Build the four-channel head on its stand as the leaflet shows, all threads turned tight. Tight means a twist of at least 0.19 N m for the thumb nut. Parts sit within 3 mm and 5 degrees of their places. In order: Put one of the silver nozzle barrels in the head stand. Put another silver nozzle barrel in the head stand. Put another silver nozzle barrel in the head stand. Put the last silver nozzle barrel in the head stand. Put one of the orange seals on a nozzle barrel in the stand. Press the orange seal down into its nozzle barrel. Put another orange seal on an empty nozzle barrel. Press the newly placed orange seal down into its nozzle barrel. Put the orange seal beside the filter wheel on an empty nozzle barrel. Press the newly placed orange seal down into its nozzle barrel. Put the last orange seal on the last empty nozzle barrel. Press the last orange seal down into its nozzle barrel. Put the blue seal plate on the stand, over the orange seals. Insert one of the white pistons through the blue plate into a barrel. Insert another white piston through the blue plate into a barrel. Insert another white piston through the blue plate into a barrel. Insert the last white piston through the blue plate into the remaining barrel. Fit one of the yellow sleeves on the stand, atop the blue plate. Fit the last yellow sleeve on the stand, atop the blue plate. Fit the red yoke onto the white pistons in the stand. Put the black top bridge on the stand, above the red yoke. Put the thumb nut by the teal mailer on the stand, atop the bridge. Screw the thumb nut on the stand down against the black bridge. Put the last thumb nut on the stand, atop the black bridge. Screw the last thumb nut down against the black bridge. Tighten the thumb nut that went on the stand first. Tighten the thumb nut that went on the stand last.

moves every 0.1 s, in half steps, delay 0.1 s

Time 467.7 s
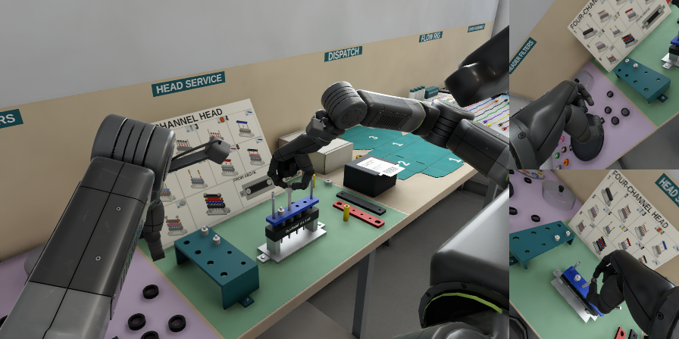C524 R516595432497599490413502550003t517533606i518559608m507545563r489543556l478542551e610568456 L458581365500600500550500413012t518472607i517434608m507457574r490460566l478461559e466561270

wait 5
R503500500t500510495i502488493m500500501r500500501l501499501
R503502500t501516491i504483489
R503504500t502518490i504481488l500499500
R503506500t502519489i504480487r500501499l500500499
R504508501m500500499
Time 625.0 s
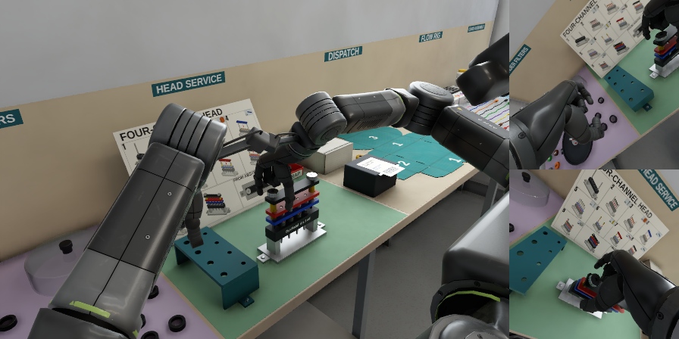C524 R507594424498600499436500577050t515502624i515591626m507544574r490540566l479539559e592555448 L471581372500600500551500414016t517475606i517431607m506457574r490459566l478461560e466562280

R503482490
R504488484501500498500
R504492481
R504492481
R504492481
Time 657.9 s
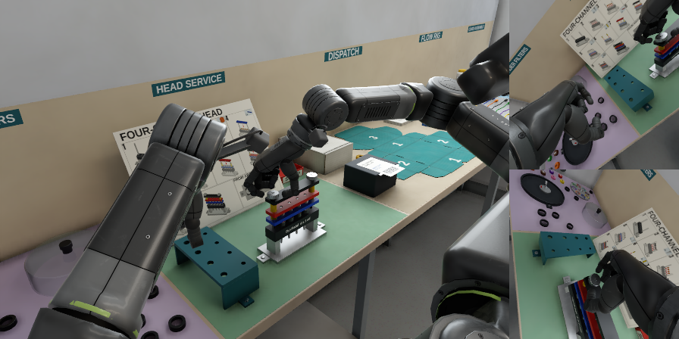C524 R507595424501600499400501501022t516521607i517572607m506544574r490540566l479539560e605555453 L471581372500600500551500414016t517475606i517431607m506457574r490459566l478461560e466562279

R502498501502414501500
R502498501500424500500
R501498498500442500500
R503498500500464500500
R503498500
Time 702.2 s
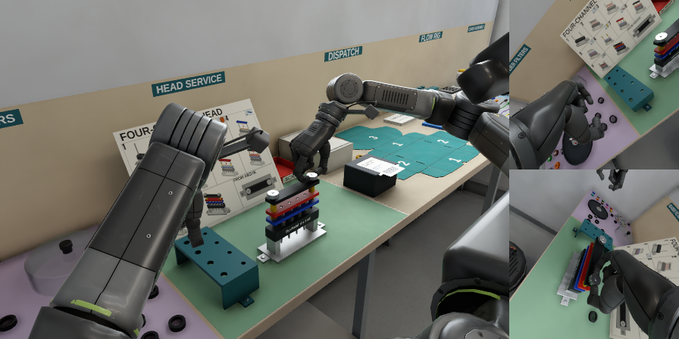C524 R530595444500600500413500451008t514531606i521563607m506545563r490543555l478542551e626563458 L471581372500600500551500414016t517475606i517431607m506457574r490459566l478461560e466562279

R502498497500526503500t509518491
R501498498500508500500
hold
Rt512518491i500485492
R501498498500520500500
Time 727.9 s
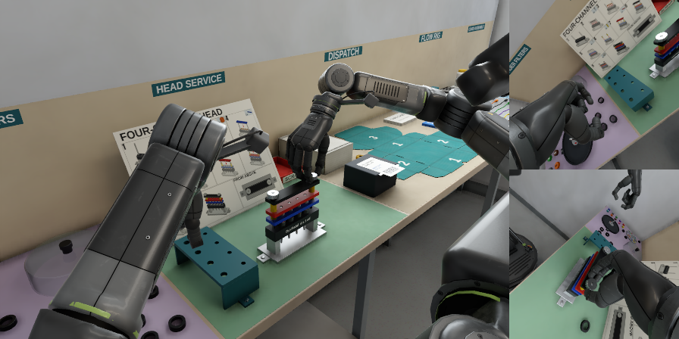C524 R530591443500600500430500428021t515524624i521560625m504560625r488554622l472556609e619562457 L471581372500600500551500414016t517475606i517431607m506457574r490459566l478461560e466562279

Rt502525492i499485495m500491497r500499500l500498500
Rt502527490i499483494m501490496r500498500
Rt502530489i499481493m501489496
Rt502533487i498480492m501488495
hold
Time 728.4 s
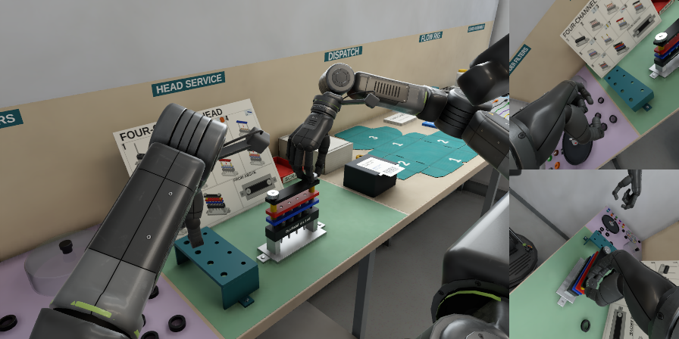C524 R531591443500600500430500428017t516527624i522559626m504560625r488553622l472555609e619562457 L471581372500600500551500414016t517475606i517431607m506457574r490459566l478461560e466562279

hold
R504498505500526500500
R504498508500552500500e544482500
R506498509502566501500
R504500508502564501500
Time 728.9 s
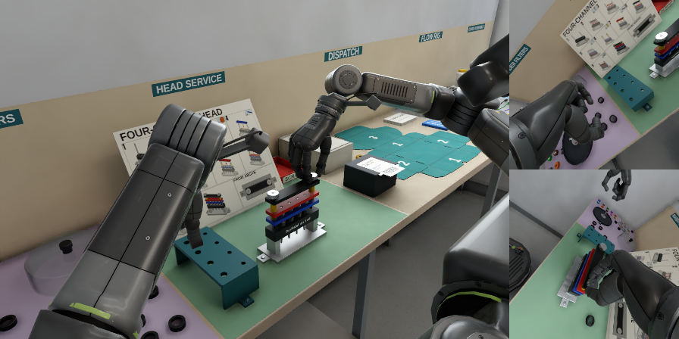C524 R531591442500600499417500444017t514528624i519559626m504561626r488553622l472555609e623561457 L471581372500600500551500414016t517475606i517431607m506457574r490459566l478461560e466562279

R504500508500544500500i501479491m501485493
R504500508500520500500
hold
Rt510532488
hold
hold
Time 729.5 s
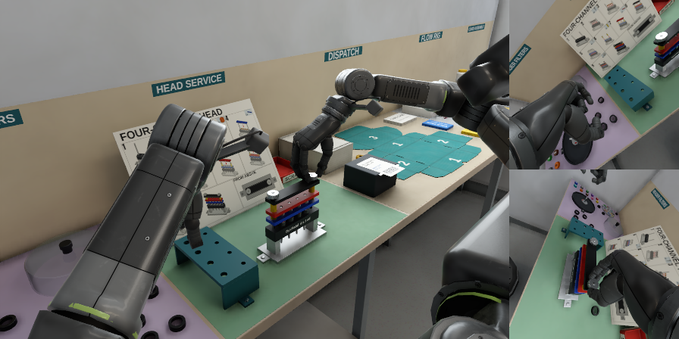C524 R531591442500600499406499465017t510528624i519559626m504562626r488553622l472555609e629558457 L471581372500600500551500414016t517475606i517431607m506457574r490459566l478461560e466562280

Rt511532487i501480492
hold
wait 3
R500498503t505516495i499490496m500492496
R498498503t499500500i499500500m500499500
R496498502t500499500i500501500m500501500r500501500l500501500
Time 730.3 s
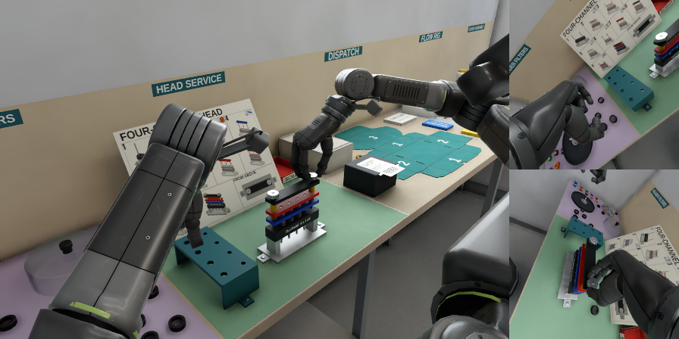C524 R531591443500600500406500465017t512528624i522559626m503562626r488553622l472555609e629558457 L471581372500600500551500414016t517475606i517431607m506457574r490459566l478461560e466562280

Rt500499500i500502500m500502500r500502500l500502500
Ri500502500m500503500r500503500l500503500
Rt500499499i500503500m500504500r500504500l500504500
Rt501495500i500511500m500508500r500511500l500512500
R503496500t503491500i499514499m500510500r500515500l499515501
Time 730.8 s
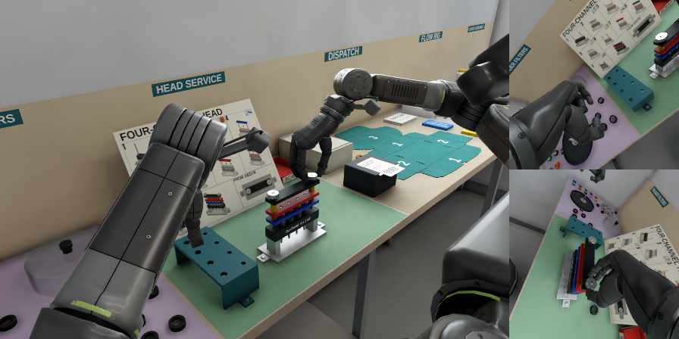C524 R530591443500600500406500466025t512524624i522563626m504565626r488557622l472559609e628558457 L471581372500600500551500414016t517475606i517431607m506457574r490459566l478461560e466562280

R504480498t503493500i499510499m500507499l500514500
R499464494t502499500i499503499r500510500l501509500
R478450476500492500500r500505500
R453450456500484500500i500499500e435472490
R431464438500476500500e415474485
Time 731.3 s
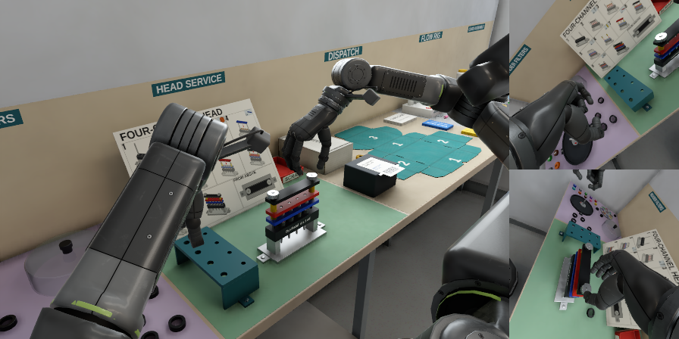C524 R527584440500600500407500463039t515519624i521574625m503573625r488574622l473576609e625556456 L471581372500600500551500414016t517475606i517431607m506457574r490459566l478461560e466562279

R421484431500474500500e408482481
R423504429500472500500
R432518436500476500500
R454528454502482501500
R478530476500490503500
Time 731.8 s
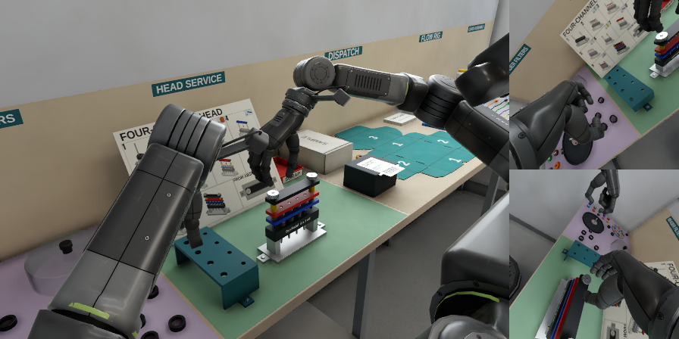C524 R509583424501600500417501444039t515520624i521573625m503574625r488574622l473576609e603553452 L470581372500600500551500414016t517475606i517431607m506457574r490459566l478461560e466562279

R495520494
hold
hold
R503498500
hold
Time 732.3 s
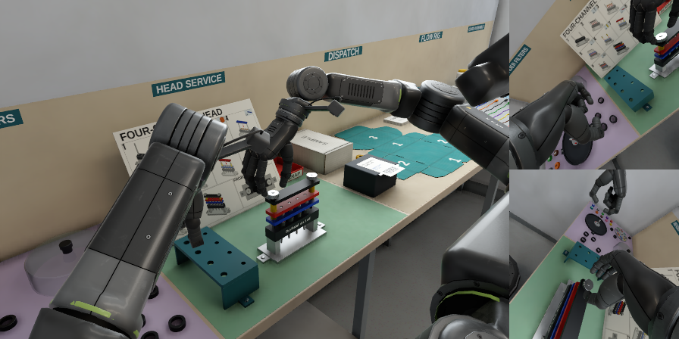C524 R507587423500600500419500442039t515520624i521573625m503574625r488574622l473576609e600555451 L471581372500600500551500414016t517475606i517431607m506457574r490459566l478461560e466562280

hold
hold
R503506500t500502500r500499500l500499500
R503514500t501509499i500496500m501498500
R503520500t500503500i500499500m501499500
R502516501t501510498i499495499m500497499
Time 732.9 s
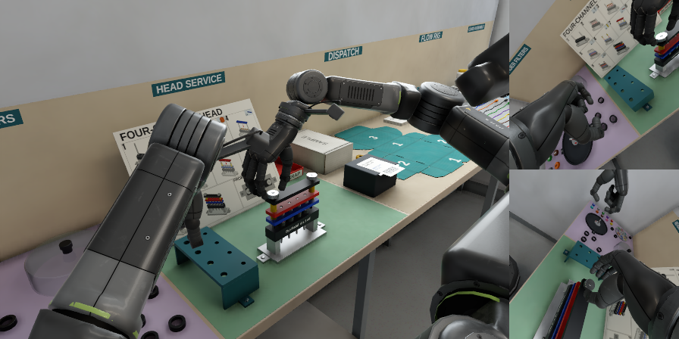C524 R507589423500600500419500442033t515524623i521571625m504573625r488573622l473575609e600556451 L471581372500600500551500414016t517475606i517431607m506457574r490459566l478461560e466562279

R503510500t499496501i500501500m500500501
Rt499495501
Rt499494502m500501501
R501498498t500497501
hold
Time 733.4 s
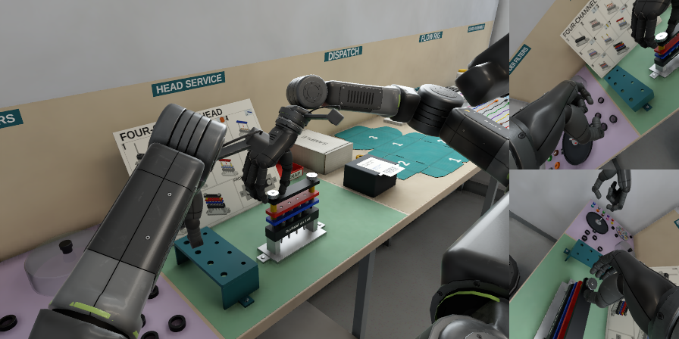C524 R507591423500600500419500442036t515521625i521572625m504572626r488573622l473575609e600558452 L471581372500600500551500414016t517475606i517431607m506457574r490459566l478461560e466562279

Rt500506500i500496501m500494500r500494500l500496500
Ri500496500
Rt500507499i500495500m500494499r500494500l500495500
Rt500507500i500494500m500494500r500494500l500495500
Rt500501500m500494500r500494500l500495500
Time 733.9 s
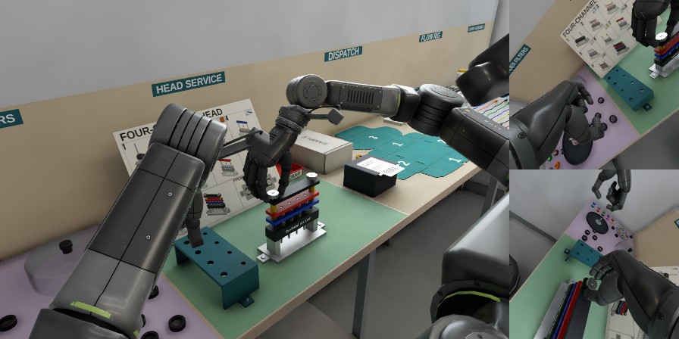C524 R507591423500600500419500442026t515525625i521567625m504566625r488567622l473570609e600558452 L471581372500600500551500414016t517475606i517431607m506457574r490459566l478461560e466562280

Ri500495500m500495500r500494500l500495500
Ri500494499m500494499r500494500l500495500
Rt500501499i500494499m500499499r500494500l500495500
Ri500495500r500494500l500495500
Rt501510498i500498499m500498499r500497500l500494500
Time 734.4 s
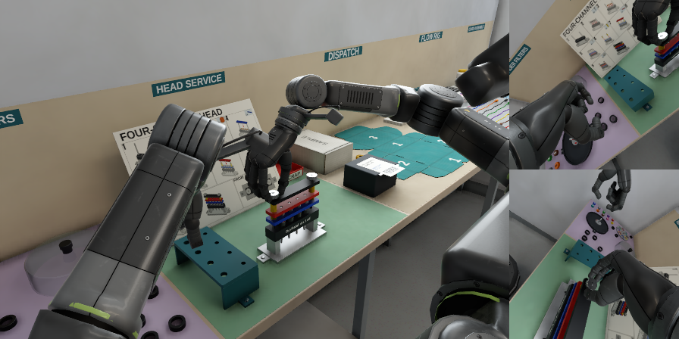C524 R506591423500600500419500442021t515524625i521560625m504560625r488557622l472562609e600558452 L470581372500600500551500414016t517475606i517431607m506457574r490459566l478461560e466562279

R504498501500500500500t502524494i499492497m500494498
Rt503529491i499489495m500492497
Rt502529490i499487495m501492497
Rt502527491i499486495m501491497
Rt502529489i499484494m501490496
Rt503533487i499483493m500488495
Rt503534486i498482493
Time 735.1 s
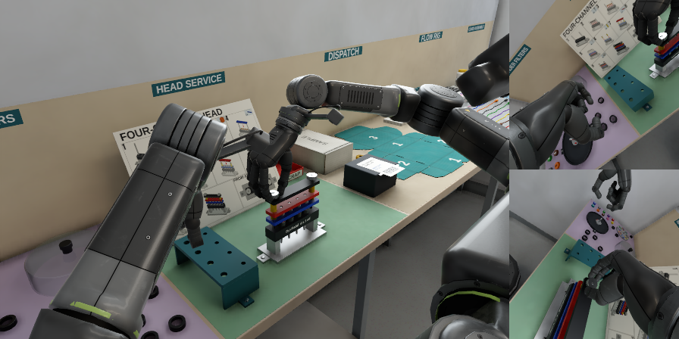C524 R507591423500600500419500442017t516528624i522559625m504561626r488555622l472557609e600558452 L471581372500600500551500414016t517475606i517431607m506457574r490459566l478461560e466562279

R500498500500504500500
R503498502500522500500e514482501
R505498504500544500500
R505498504500558500500
R505498504499560502500
R504498505500540503500t508533486i500482492m502486494
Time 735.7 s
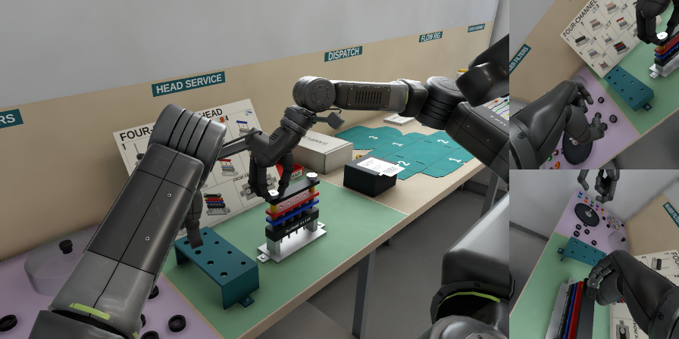C524 R507591423500600500407500462016t511529624i520560625m503561626r488555622l472557609e604553452 L470581371500600500551500414016t517475606i517431607m506457574r490459566l478461560e466562279

hold
Rt513532487m502485493
hold
R504498505501502498500
Re502490497
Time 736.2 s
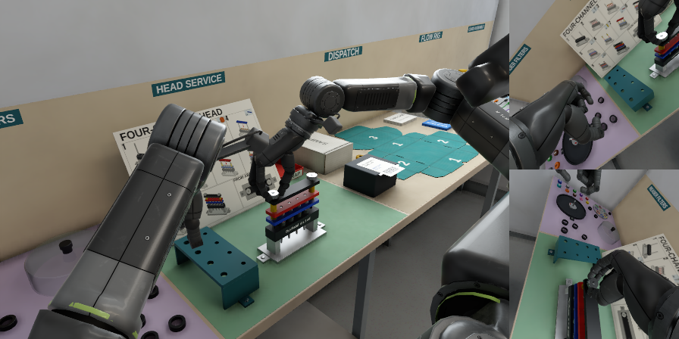C524 R507591423499600500402499478016t509530624i522558625m504562626r488555622l472557609e606550451 L470581372500600500551500414016t517475606i517431607m506457574r490459566l478461560e466562280

Rt513533487m500484493
hold
hold
R505498504500520500500t514533486
R505498504500534500500
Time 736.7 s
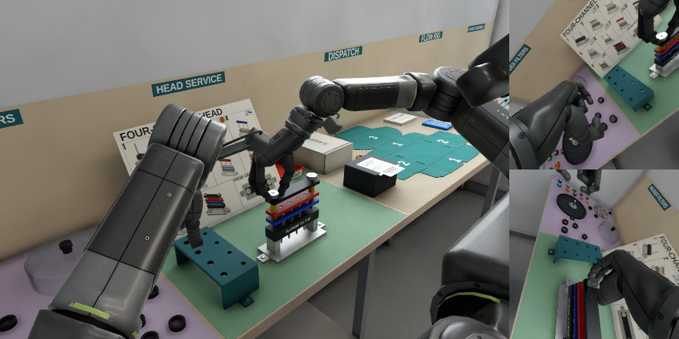C524 R507591423499600500402499478016t510530624i522559625m503562626r488555622l472557609e606549451 L471581372500600500551500414016t517475606i517431607m506457574r490459566l478461560e466562280

R505498504500530500500
R504498505501516498500
Rt496522489i498487494m501487495
Rt494513494i498485494m501486495r500497500l500497500
hold
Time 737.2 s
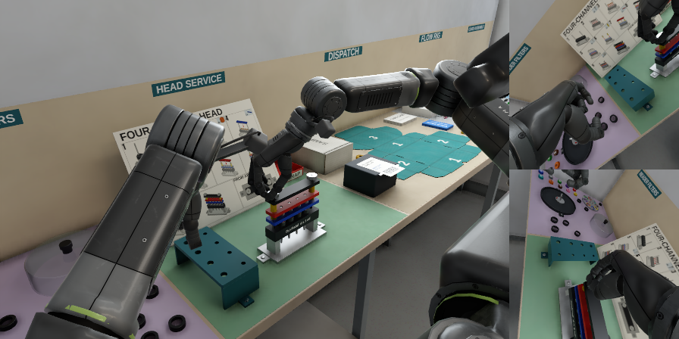C524 R506591422500600500400500494000t526550617i521555623m503560625r488555622l472557609e606545450 L470581371500600500551500414016t517475606i517431607m506457574r490459566l478461560e466562280

R509496509t495508497i500488496m502489496r500499500l500499500
R504498505t493493503i501500499m502498498r500508500l499508501
R502498504t491476506i501513501m501508499r500517501l500515500
Rt490471506i500517501m500511499r500519500l500517500
Rt489467506i500516502m500512500r500512499
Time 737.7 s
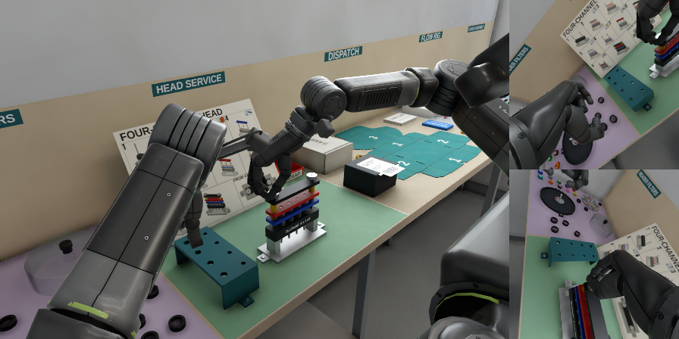C524 R506591421499600500400499495000t524549618i521557624m504562625r487560622l472562610e605545449 L471581372500600500551500414016t517475606i517431607m506457574r490459566l478461560e466562280

Rt487468504i500508500m500506500r500506499l501507499
R504502505t490478500i500502500
Rt499498500
Rt503507500
hold
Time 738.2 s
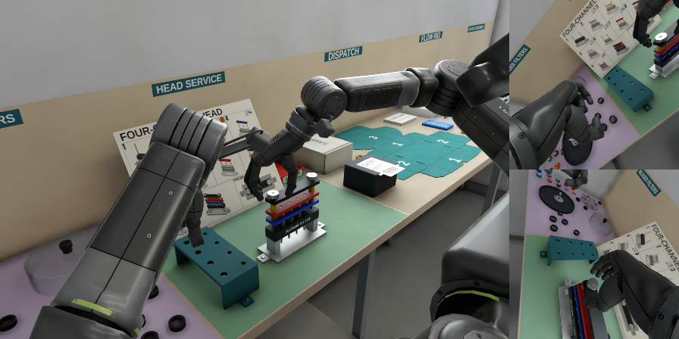C524 R506591422500600500400500495046t511511624i521572625m504572625r487573622l473575609e605545449 L471581372500600500551500414016t517475606i517431607m506457574r490459566l478461560e466562280

Rt502506500
hold
hold
hold
R503498500500494500500
R502498501500484500500
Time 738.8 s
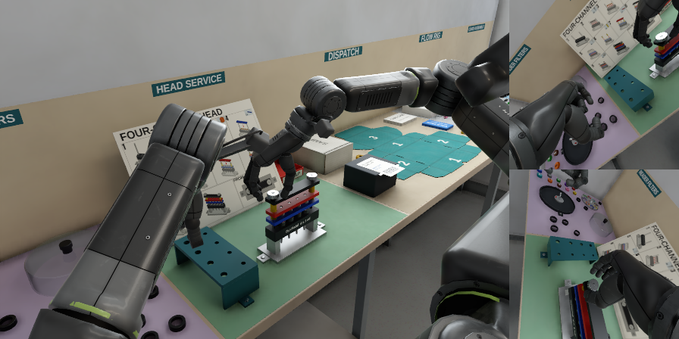C524 R506591422500600500400500495036t515521624i521572625m504572625r487573622l473575609e605545449 L471581372500600500551500414016t517475606i517431607m506457574r490459566l478461560e466562280

R503498502500474500500
R503498502499466502500
R504498501499464502500
R504498501500462500500e489522505
R503498500500462500500
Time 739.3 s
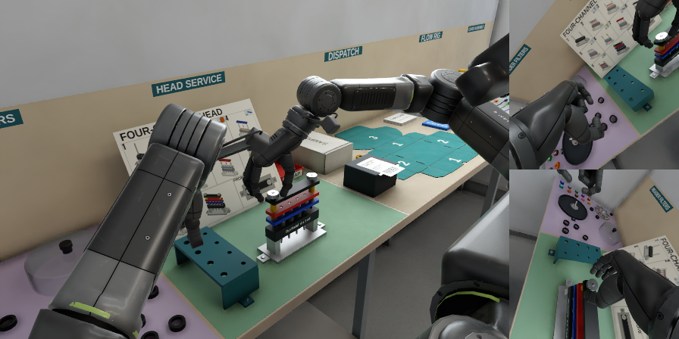C524 R506591422500600500404500473036t515521624i521572625m504572625r487573622l473575609e604551451 L471581372500600500551500414016t517475606i517431607m506457574r490459566l478461560e466562280

R502498501500462500500
R503498502500464500500
R503498502500470500500
R504498501500478500500
hold
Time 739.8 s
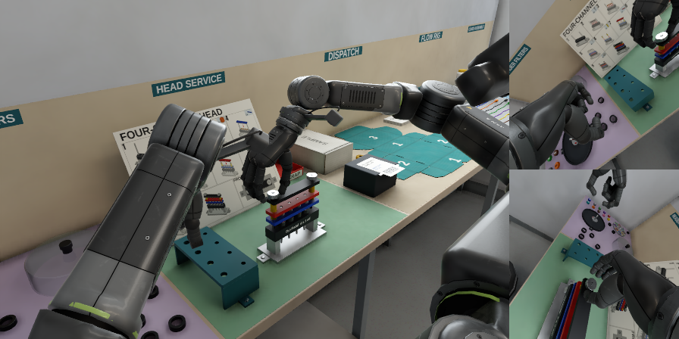C524 R506591423500600500416500445036t515521624i521572625m504572625r487573622l473575609e600556452 L470581372500600500551500414016t517475606i517431607m506457574r490459566l478461560e466562279

hold
hold
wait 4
Rt500504500i500496500m500495500r500495500l500495500
hold
Ri500496500m500495500r500495500l500495500
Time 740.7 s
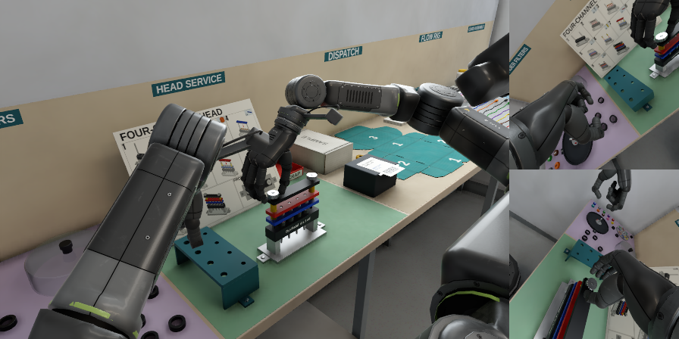C524 R506591423500600500419500442034t515522624i521571625m504571625r487572622l473574609e600557451 L471581372500600500551500414016t517475606i517431607m506457574r490459566l478461560e466562279

Rt500499500i500496500m500495500r500495500l500495500
Ri500496500m500495500r500495500
Ri500496500m500495500r500495500l500495500
Ri500496500m500495500r500495500l500496500
Ri500496500m500495500r500495500l500496500
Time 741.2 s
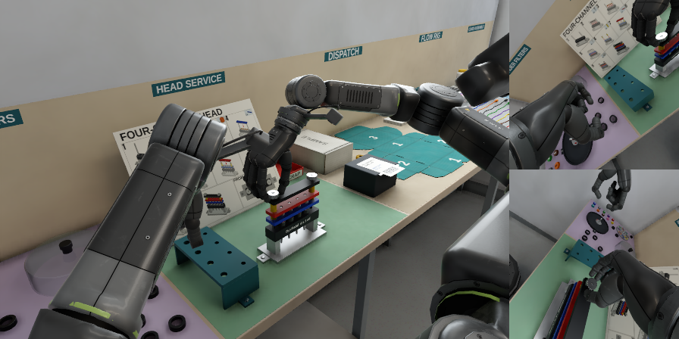C524 R506591423500600500419500442026t515523624i521565625m504563625r487564622l473566609e600557452 L471581372500600500551500414016t517475606i517431607m506457574r490459566l478461560e466562279

Ri500496500m500495500r500495500l500496500
Ri500495500m500499500r500495500l500496500
Ri500495500r500495500l500496500
Rt500502500i500499500m500498499l500495500
Rt501515497i500494497m500495498
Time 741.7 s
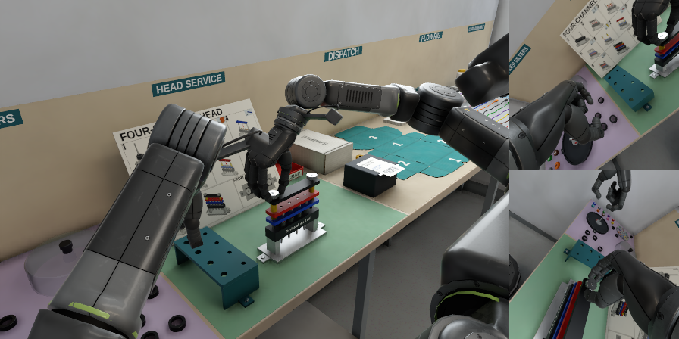C524 R506591423500600500419500442022t515522624i521559626m504560626r487556622l472560609e600557451 L470581372500600500551500414016t517475606i517431607m506457574r490459566l478461560e466562279

Rt503527492i499488494m500492496
Rt503530490i499485494m501490496
Rt503529490i499483494m501489496r500499500l500499500
Rt502528490r500498500
Rt502528490i499482493l500499500
Rt502529489m501489495
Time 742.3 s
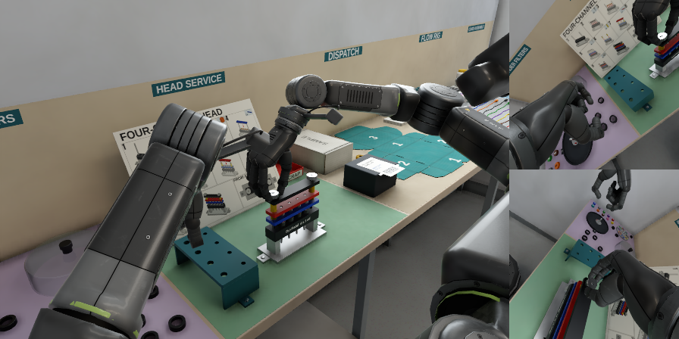C524 R507591423500600500419500442017t516527624i521559625m504558626r487553622l472555609e600557452 L471581372500600500551500414016t517475606i517431607m506457574r490459566l478461560e466562279

hold
Rt502531488i499482492
R503498500500504500500t502532488i500481492m501488495
R505498504500522500500i500481492
R508498506500544500500t502533487m501488494e530470502
R508498506500558500500
R506498505500558500500
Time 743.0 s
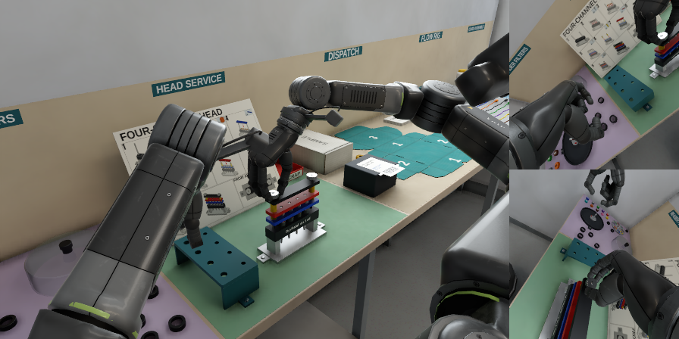C524 R507591423500600500411500454016t514527624i523559625m504559626r487552622l472555609e602554452 L470581372500600500551500414016t517475606i517431607m506457574r490459566l478461560e466562279

R506498505502538501500t506531488m500485493
R505498506502518501500
R505498506t511530488m501483492
hold
hold
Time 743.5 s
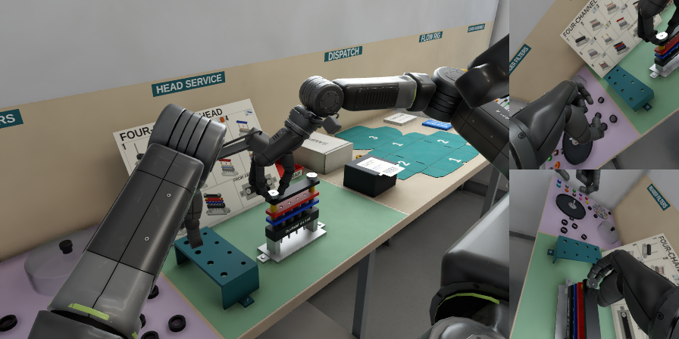C524 R507591423499600500402499479016t509529623i523558625m503561626r487552622l472555609e606549451 L470581372500600500551500414016t517475606i517431607m506457574r490459566l478461560e466563280

R505498506501516498500t512530488
R506498505501530498500
R506498505501526498500
Rt514530488
hold
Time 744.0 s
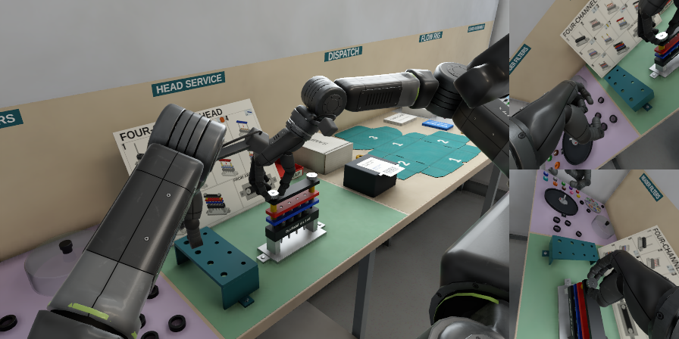C524 R507591423499600500400499491016t509529623i523558625m506562626r487552622l472555609e606546450 L470581372500600500551500414016t517475606i517431607m506457574r490459566l478461560e466562280

Rt516530488i497482492m499481491
hold
R504498505t509516496i498491497m500490496
R499498502t499500500i499500500m503501500
R496498499t499499500i499500500m503503501r500501500l500501500
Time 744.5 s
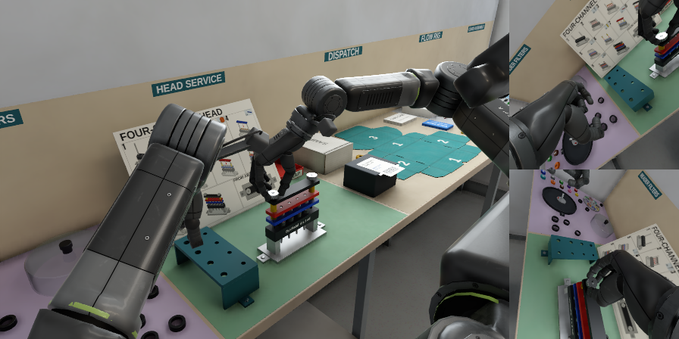C524 R507591423499600500400499492015t511529623i525559625m502560626r487552622l472555609e606546450 L471581372500600500551500414016t517475606i517431607m506457574r490459566l478461560e466562280

Rt499499499i499501499m501503500r500502500l500502500
Rt500499499i499501499m501503500r500503500l500503500
Rt500499499i500502499m501504500r500504500l500504500
R503486500t503494500i500511500m500511500r500511500l500512500e502490497
R503466500t505490501i499513500m499512499r500516500l500517501e499482492
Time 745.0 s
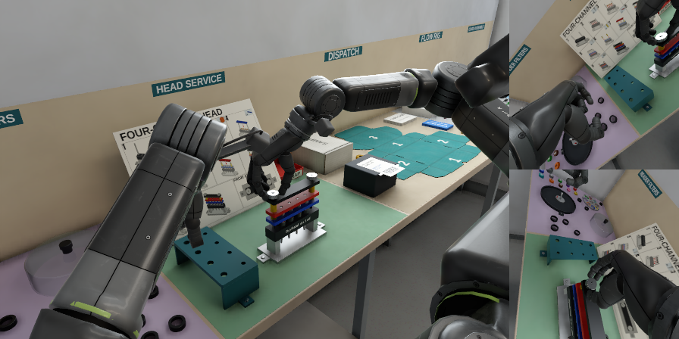C524 R506591423500600500400500493023t509525623i523561625m506564626r487555622l472558609e605546450 L471581372500600500551500414016t517475606i517431607m506457574r490459566l478461560e466563280

R523450509500506500500t505492501i498511500r500513500e521476495
R557452526500518500500t503498501i498505500r500510500l500510500e553474501
R589460544499528502500t502502500m499500500r500506500e587478509
R606476552499532502500t501503500e603488510
R611488555500534500500e607498508
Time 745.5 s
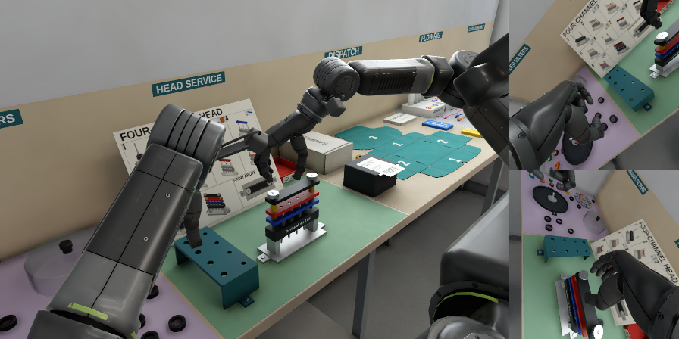C524 R515582428500600500400500504042t514517624i522574625m505575625r487573622l472576609e615540450 L470581372500600500551500414016t517475606i517431607m506457574r490459566l478461560e466562280

R611492555501534498500e606504503
R612496556500536497500e607512498
R612498556498536499500e606518493
R611498555500534500500
R612498556501534498500
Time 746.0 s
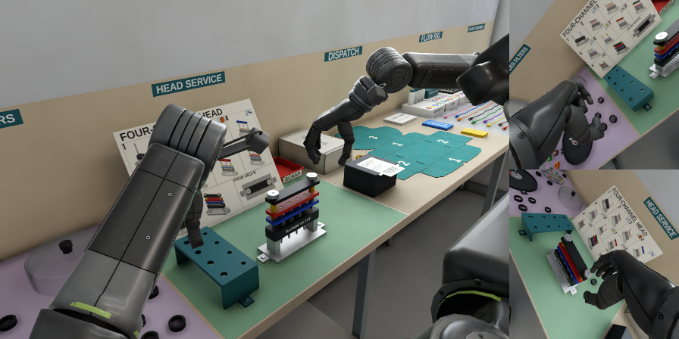C524 R542580442500600500406500533040t515519624i522574625m504574625r487575622l472577609e642542450 L471581372500600500551500414016t517475606i517431607m506457574r490459566l478461560e466562279

R612500553501534498500
R607502553500534500500
R593502545500530500500e574536477
R571500534500522497500
R542500520500512497500
